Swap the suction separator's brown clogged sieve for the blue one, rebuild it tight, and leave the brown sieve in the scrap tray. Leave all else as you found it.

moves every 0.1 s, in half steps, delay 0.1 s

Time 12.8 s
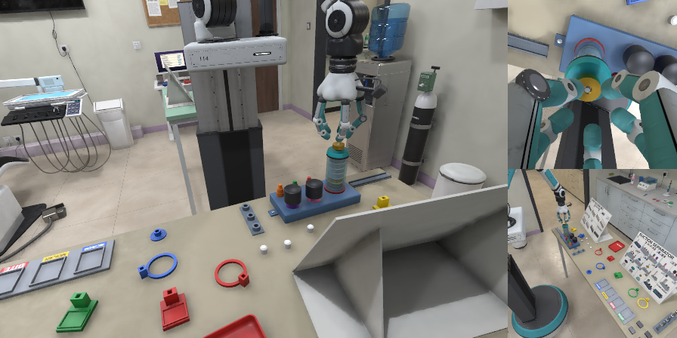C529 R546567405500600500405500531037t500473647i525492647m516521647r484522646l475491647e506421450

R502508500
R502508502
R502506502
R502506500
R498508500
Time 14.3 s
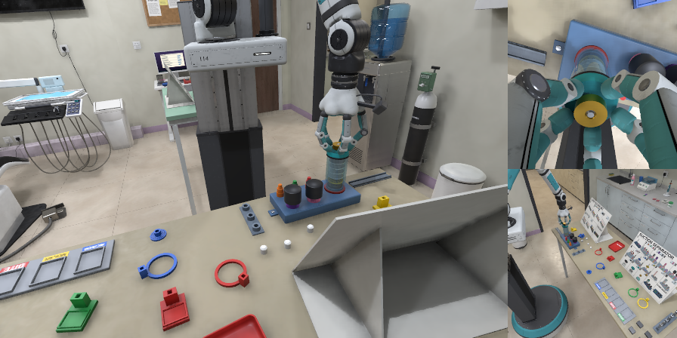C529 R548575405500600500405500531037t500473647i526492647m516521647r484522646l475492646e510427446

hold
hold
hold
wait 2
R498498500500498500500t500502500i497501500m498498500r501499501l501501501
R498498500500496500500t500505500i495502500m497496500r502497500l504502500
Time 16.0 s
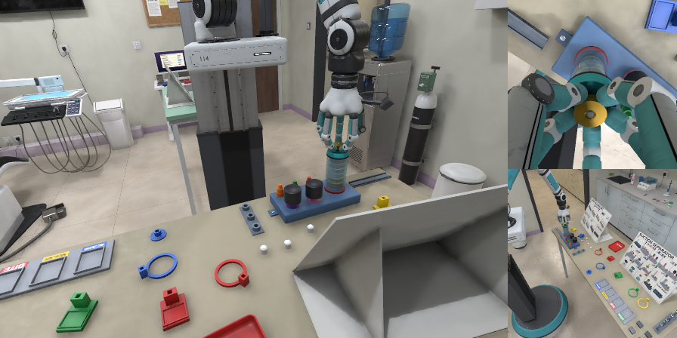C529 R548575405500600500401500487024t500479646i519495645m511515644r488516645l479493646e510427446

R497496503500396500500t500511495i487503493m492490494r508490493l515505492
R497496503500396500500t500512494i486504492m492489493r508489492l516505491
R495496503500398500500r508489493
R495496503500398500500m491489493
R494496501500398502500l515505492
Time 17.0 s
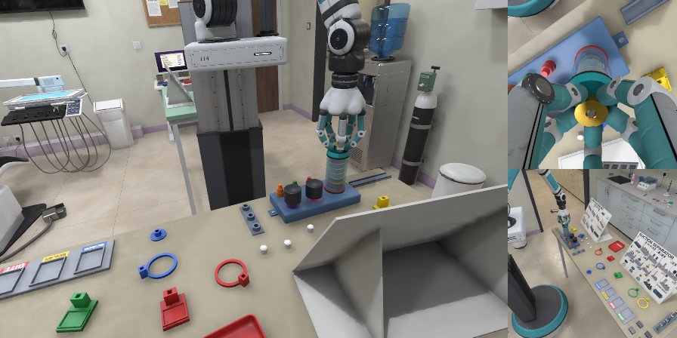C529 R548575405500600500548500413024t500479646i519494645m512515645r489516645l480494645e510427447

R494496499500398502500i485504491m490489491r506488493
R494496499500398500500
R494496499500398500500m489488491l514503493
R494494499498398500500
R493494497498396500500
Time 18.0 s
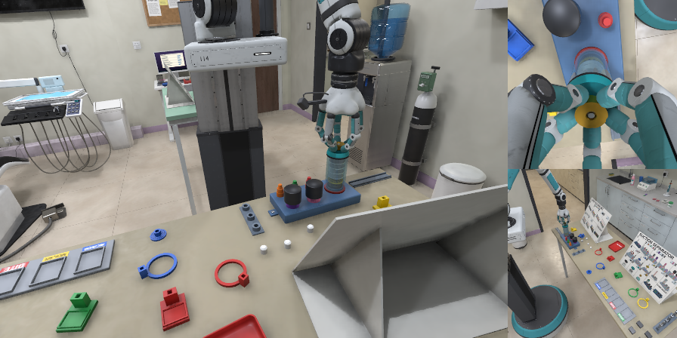C529 R548575405500600501563500577024t500480645i518496644m511517645r487517645l479494646e510427446

R498496498500398500500
R498494498500398500500
R498496498500428498500
R498496498500470498500m492487491r510487491l516505491
R498494498498494500500
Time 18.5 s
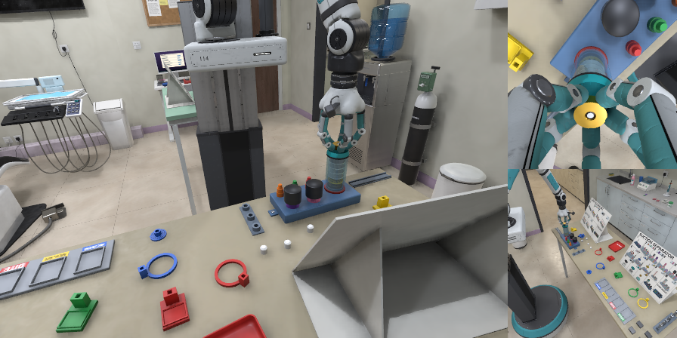C529 R547575405500600501488499599024t500480645i517495644m510516645r487516645l479494646e509427446

hold
hold
R496498501500500500500
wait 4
R498496500500502500500t500505497i493501497m495494496r505494496l508502496
Rt500501500i499500500m500499500r500499500l501500500
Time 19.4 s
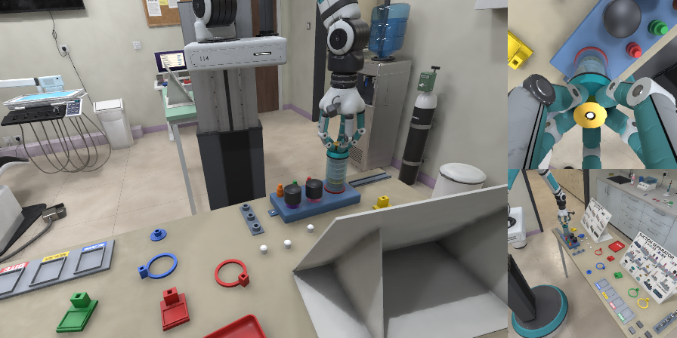C529 R547575405500600500487500599024t500480646i517495644m510515644r487516645l479494646e510427446

R498494498500504500500t500499500i501500500m500501500r500501500l499500500
R498496498500510500500
R498498500500546500500t500499499i501499499m500500499r500500499l500500499
R498498500498584500500m501500499r499500499l500499499
R498496500498600500500t500498500i502499500m501501499r498500499l499499499
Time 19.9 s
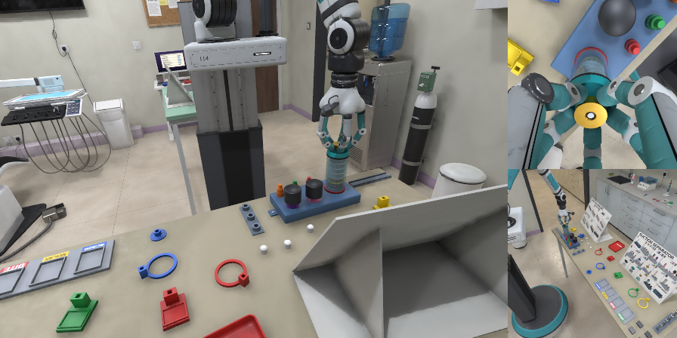C529 R547575405500600501503499600028t500478646i519494645m512518645r486519646l477494647e509427446

R500496502500602498500
R498498502500602498500l499499500
R498498502500602500500
R498498502500602500500m499500500r501499500
R498498500500604500500m498499499
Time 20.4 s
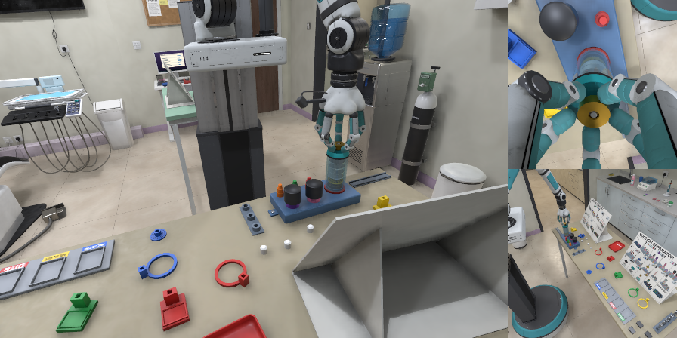C529 R547574405500600500584500555032t500477646i521493645m514519645r484519645l476493646e509426447

R496498501500604500500
R496498501500602500500
R498498502500602500500i499501499m497499499
R498498502500602500500
R498498500500602500500i499502499
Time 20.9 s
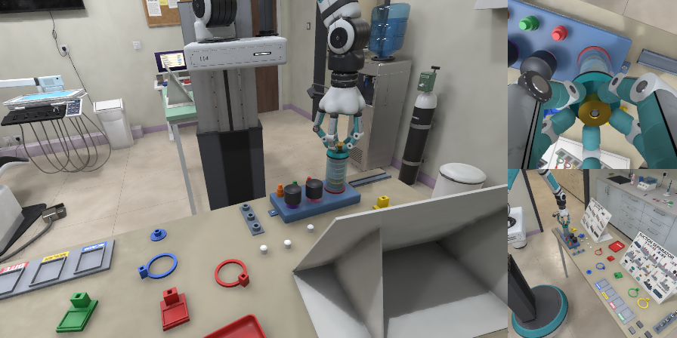C529 R548574405500600500592500461031t500477646i521493645m514519644r485518645l476493646e510426447

R496498501500602500500m498498499
R496498501500602498500m498498500
R496498501500602498500m499498500
R498498500500602500500
R498498502500602500500i497502499
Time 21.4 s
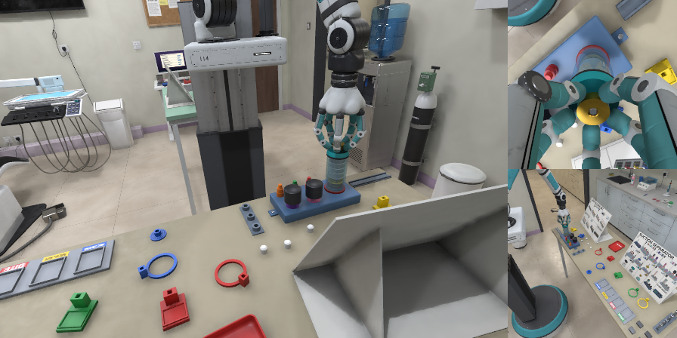C529 R548574405500600500519500402030t500477646i522493645m512519645r485518645l476493646e509426447

R497498503500602500500
R497498503500602500500m501500500
R496498501500602500500
R496498501500602500500
R497498503500602500500
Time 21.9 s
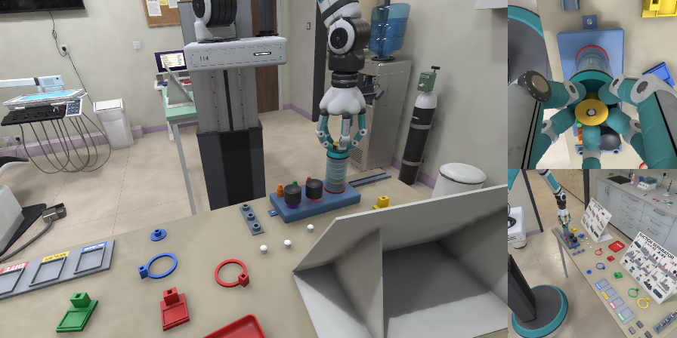C529 R548574405500600500430500429030t500476646i521494645m512518644r485518645l476493646e509427446

R498498502500602500500
R498498502498602500500
R497498503498602500500
R497498503500602500500
R498496500500580500500
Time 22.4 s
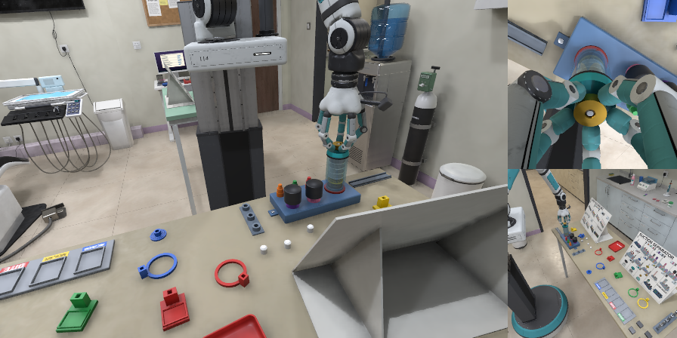C529 R547575405500600500402500518030t500476646i520495644m512518644r485518645l476493646e510427447

R498498500500538500500i499500500
R498498502
Ri501499500
Ri501499500
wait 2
R499498504t500499500i502499501m501502501r500501501l499500501
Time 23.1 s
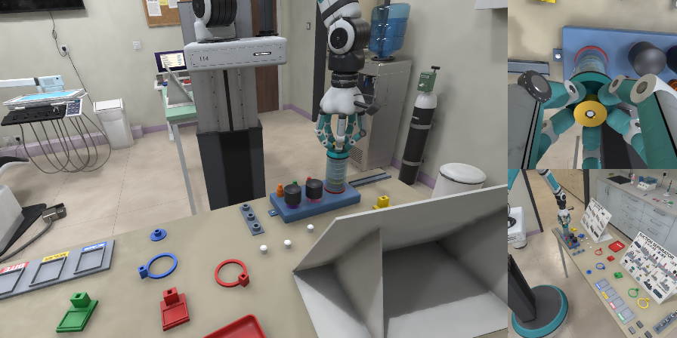C529 R548574405500600500414500552030t500476646i521494644m512518644r485518645l476493646e510427446

Rt500498501i503499502m502503502r499502502
hold
Ri502499501m502502501
Rt500499500i502499500r500501500
Rt500502500i499500500m500499500r502499500l502500500
Rt500505500i496501500m498496500r504496500l505501500
Rl505501500
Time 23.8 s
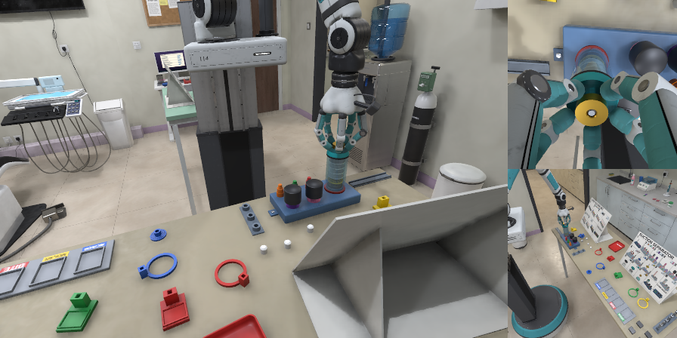C529 R548574405500600500414500552034t500475646i524493646m515520646r485520647l476492647e510427447

Rt500501500i499500500m499499500r501499500l502500500
R498496502500498500500t500504498i495502497m497496497r503495497l506502497
Rt500508496i489503495m494491495r506491494l511504494
R498498502500492498500t500510495i486504493m492489493r508488492l514505492
R498496500500456498500r508490493l513504493
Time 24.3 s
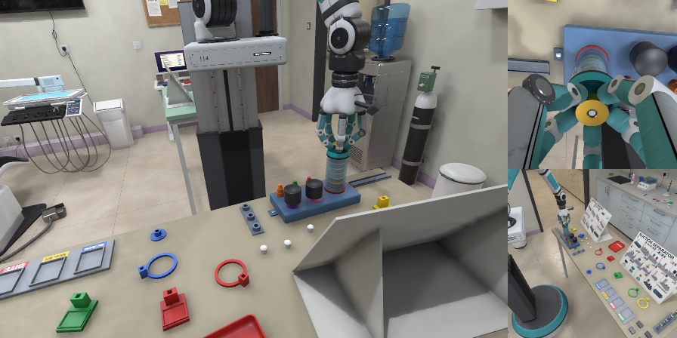C529 R548575405500600500414500550025t500479646i520494646m512516645r488516645l480494646e510427447

R498496500500416500500t500506497i491503496m495493496r505493496l508502496
R498496502500400500500m496493496
R498496502500398500500t500507496i490503495m495492495r506492495l510503495
R497496503500398500500t500508496i488503494m494490494r507491494l511504494
R497496503500398498500t500509496m494489494r508490494l512504494
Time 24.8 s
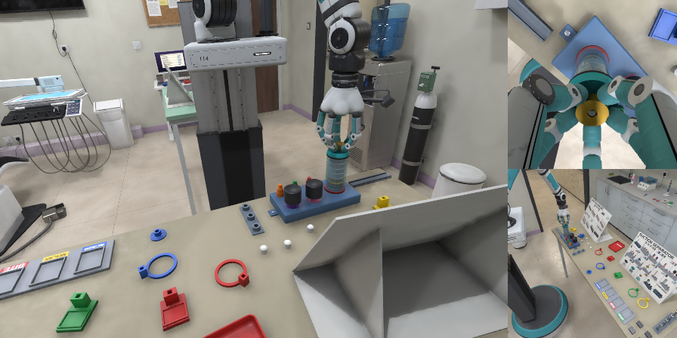C529 R548574405500600500404500472025t500479646i520494646m511517645r488516645l480494646e510427447

R497496503500398498500i488503493
R497496503500398500500
R498496502500396500500
R498496502500396500500
R497496503500398500500
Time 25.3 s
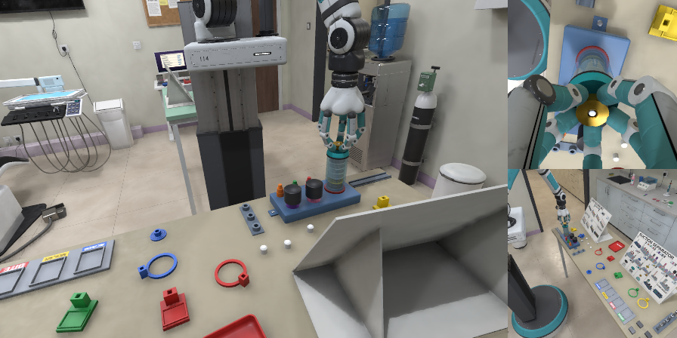C529 R548574405500600500469500405024t500480646i520494645m512516645r488516646l480494646e510426447

R497496503500398500500
R497496503500398500500
R497496503500398500500
R497496503500398500500
R497496503500398500500
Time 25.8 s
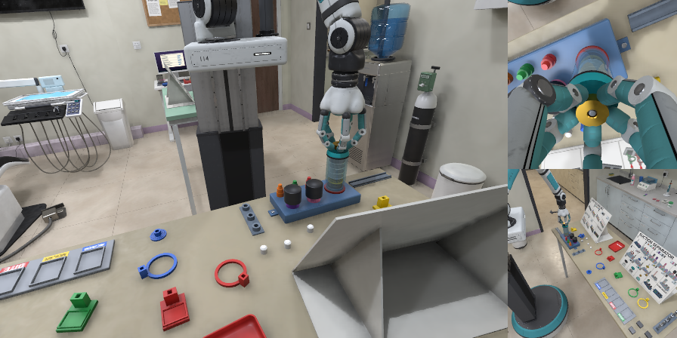C529 R548574405500600500561500421024t500480646i520494645m512517645r488516646l480494646e510426447

R497496503500398500500
R497496503500398500500
R497496503500398500500
R497496503500398500500
R497496503500398500500
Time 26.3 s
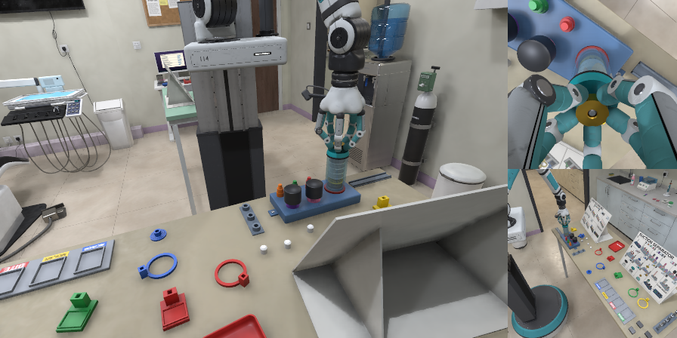C529 R548574405500600500600500506024t500480646i519494645m512517645r488516646l480494646e510426447

R497496503500396500500
R497496503500396500500
R497496503500398500500
R496496501500398500500t500509495i489504494m495489494l512502493
R496496501500398500500
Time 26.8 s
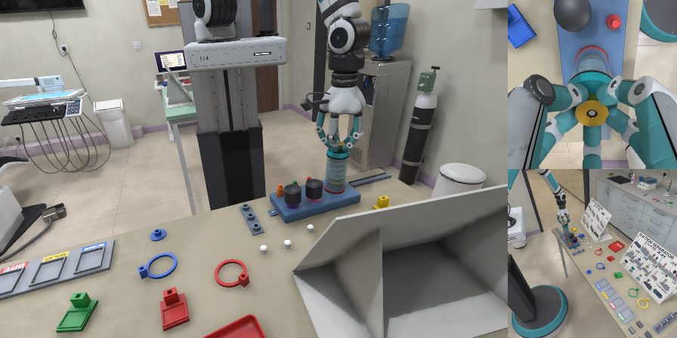C529 R548574405500600500551500586024t500480646i519494645m511516645r488516646l480494646e510426447

R497496503500398500500
R496496501500420500500
R496496501500462500500
hold
hold
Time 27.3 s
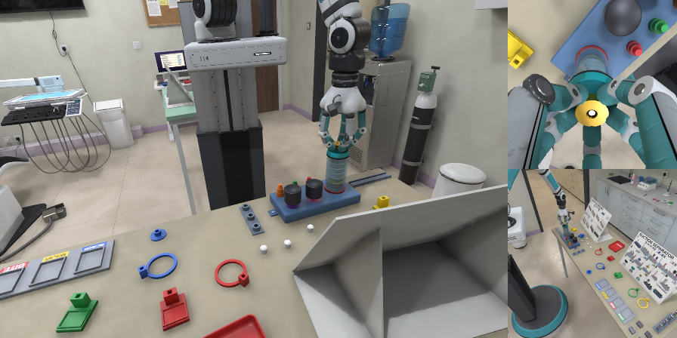C529 R548574405500600501487499599024t500480646i519494645m511516645r488516646l480493645e510426447

Rt500507497i491502496m496492496r507493496l509503496
Rt500502499i497501499m499497499r502498499l503501499
Rt500499500i501500500m500501500r499500500l500499500
R498496502498510498500l500499500
R498498502498546500500m501500499r500500499l500500499
R498498500500584500500t500499499i501500499m501500499r500501499l499500499
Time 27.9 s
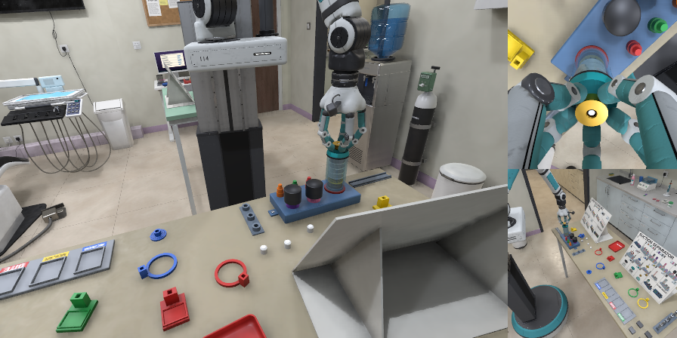C529 R548574405500600500490500600027t500478646i521493646m512518646r487517646l479493646e509426447

R498498500500600500500t500498500i502499500m502502500r499502500l498499500
R498498500500602500500t500498500r499501500l498499500
R498498502500602500500i501500500
R497498503500604500500l501500500
R497498503500602500500t500499500i501500500r499502500l499500500
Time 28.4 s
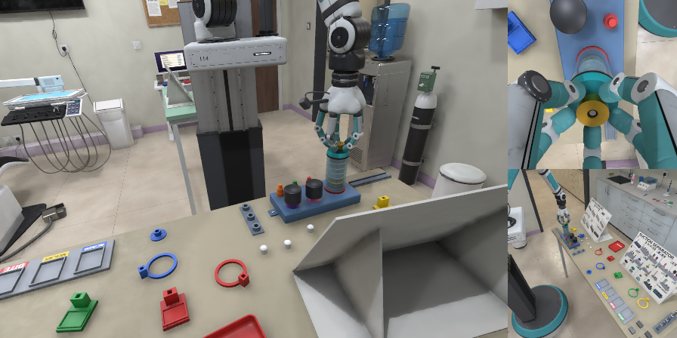C529 R548574405500600500571500570032t500476646i522493645m514519645r486519646l477492646e510426447

R498498502500602500500i502499501m501501501l499500501
R498498502500602500500t500498501l498500501
R498498500500602500500i502499501m501502501r499501501
R496498501500602500500
R497498503500602500500
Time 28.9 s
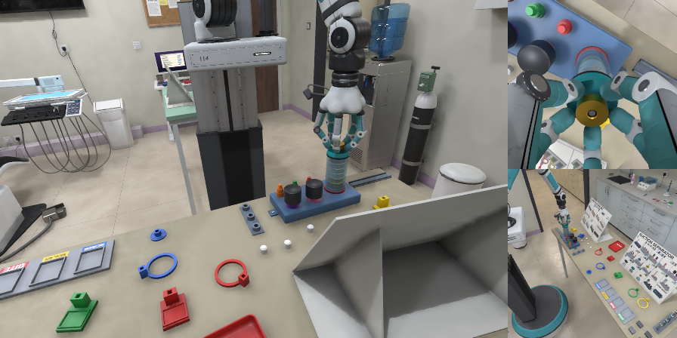C529 R548574405500600500598500480035t500474647i524492646m515520646r485521646l476492646e510426447

R498496502498602500500
R498496502498602500500
R498498502500602498500
R496498501500602498500
R496498501500602500500
